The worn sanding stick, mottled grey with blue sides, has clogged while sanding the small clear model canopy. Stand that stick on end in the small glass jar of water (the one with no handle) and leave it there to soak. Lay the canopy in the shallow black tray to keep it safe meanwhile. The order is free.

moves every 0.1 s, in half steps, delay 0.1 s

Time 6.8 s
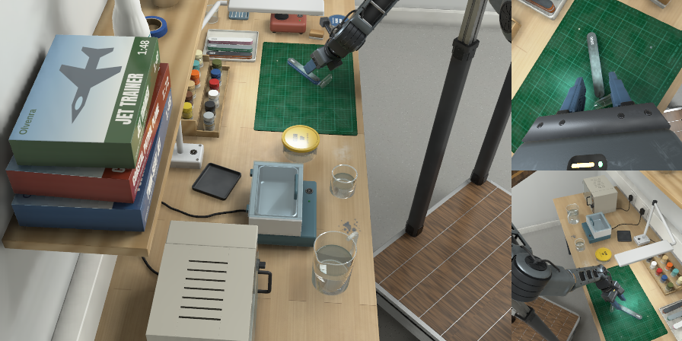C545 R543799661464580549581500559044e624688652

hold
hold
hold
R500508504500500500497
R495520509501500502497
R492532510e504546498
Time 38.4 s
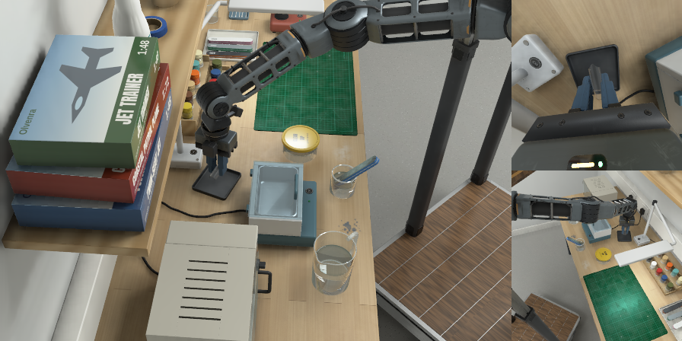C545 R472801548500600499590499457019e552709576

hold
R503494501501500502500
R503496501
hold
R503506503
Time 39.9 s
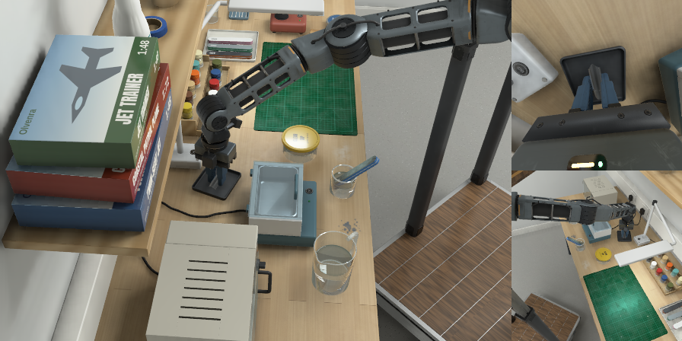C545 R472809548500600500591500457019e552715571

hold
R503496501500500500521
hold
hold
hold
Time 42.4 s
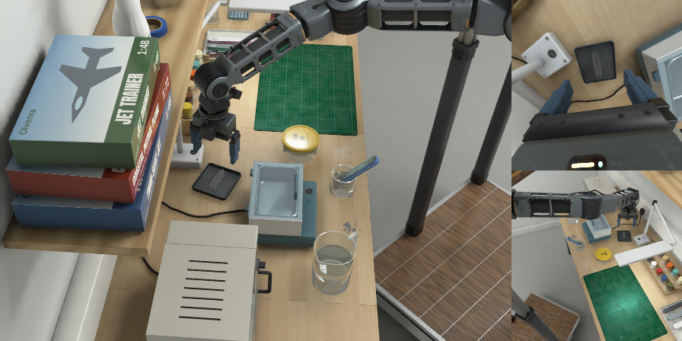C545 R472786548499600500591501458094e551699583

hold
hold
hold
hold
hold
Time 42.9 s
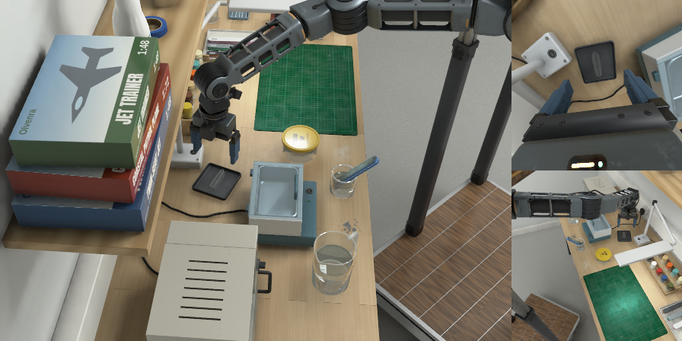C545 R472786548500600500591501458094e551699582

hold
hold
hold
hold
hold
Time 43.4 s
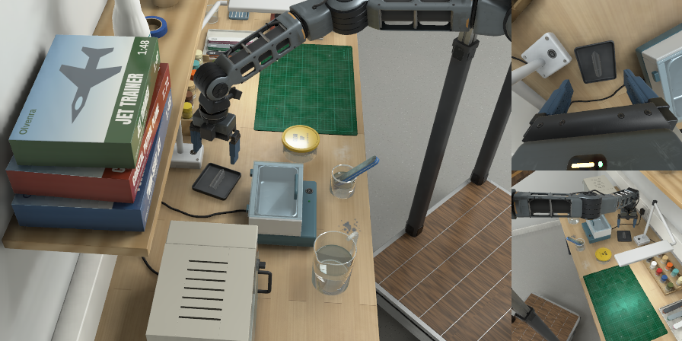C545 R472786548500600500591501458094e551699582

done
